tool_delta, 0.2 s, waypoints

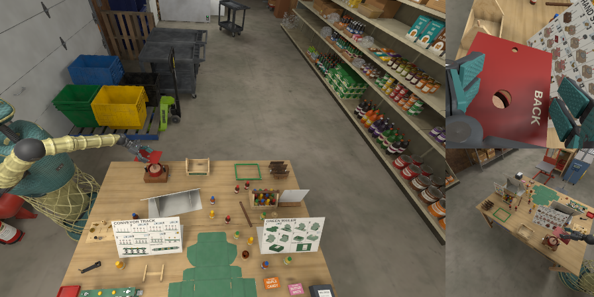R -504 1184 935, 74 67 -9, -11 -1 -99, 92. Base. Camera 1518, 4 75 66, 100 -6 0

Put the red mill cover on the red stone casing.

R481480526512501491489 B500500500
